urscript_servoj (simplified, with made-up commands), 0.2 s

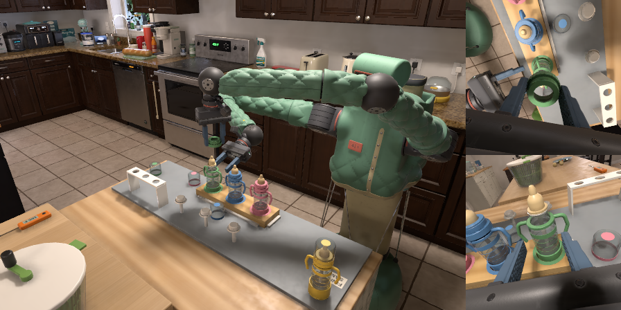R joints 121 79 -120 140 22 -59 84, 691 -368 112, 95 0 -30, -1 -100 0, 53. L joints 125 -10 -106 60 -50 89 -57, 755 -339 251, 0 0 -100, 85 -52 0, 47. Torso joints 484. Base. Camera 1521 376 721, -69 -57 -45, -63 78 -1
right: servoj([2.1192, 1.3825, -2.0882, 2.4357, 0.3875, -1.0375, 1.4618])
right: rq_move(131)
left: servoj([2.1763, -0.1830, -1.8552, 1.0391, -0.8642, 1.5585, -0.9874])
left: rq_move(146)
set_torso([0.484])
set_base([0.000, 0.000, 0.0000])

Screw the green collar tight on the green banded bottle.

right: servoj([2.1189, 1.3813, -2.0884, 2.4349, 0.3873, -1.0373, 1.4622])
left: servoj([2.1814, -0.2159, -1.8656, 1.0195, -0.8458, 1.5503, -0.8589])
left: rq_move(158)
set_base([0.000, 0.000, 0.0003])
